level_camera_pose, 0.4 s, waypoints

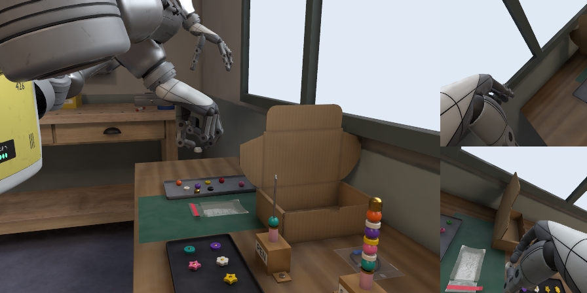R -44 154 633, 2 99 13, 99 0 -12, 2, tips 17 37 122, 20 62 124, 7 49 68, -11 47 60. L -34 -15 1137, 0 100 0, -100 0 -2, 104, tips 9 10 133, 25 -112 135, 6 -113 135, -11 -113 131. Camera 323, 0 23 97, 100 0 0
R489538408502599513599500488002t500500500i500500500m500500500r500500500 L492496534500600500400500498104t500500500i500500500m500500500r500500500

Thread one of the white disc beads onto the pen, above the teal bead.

R504533389500599512600500498000t501507498i501492496
